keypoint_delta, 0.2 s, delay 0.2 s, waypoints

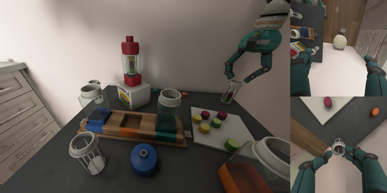R 359 136 350, 1 100 0, -60 1 80, 32, tips 0 -25 146, 12 24 147, -12 25 147. L -399 -62 268, 0 100 1, -100 0 5, 126, tips 0 75 145, 12 -74 147, -12 -74 147. Base. Head 4 33. Camera 255, 0 55 84, 100 0 0

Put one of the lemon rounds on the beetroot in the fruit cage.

R497487489501501497495501504t500499500i500500500m500500500 L500500500 B499500500
